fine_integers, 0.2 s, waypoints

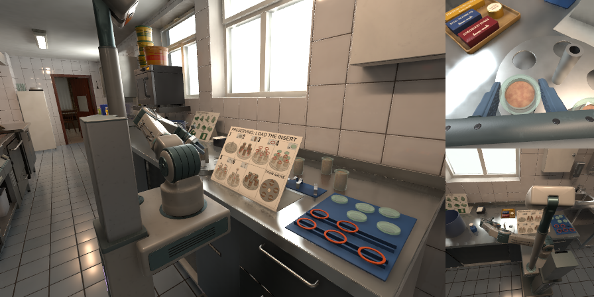R 455 471 86, 53 -55 -64, -72 -70 0, 57. Base. Camera -233 -610 429, 59 76 -25, 78 -62 -3
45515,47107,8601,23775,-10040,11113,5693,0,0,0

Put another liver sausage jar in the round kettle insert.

45514,47127,8484,23840,-10115,11110,7193,0,1,-3
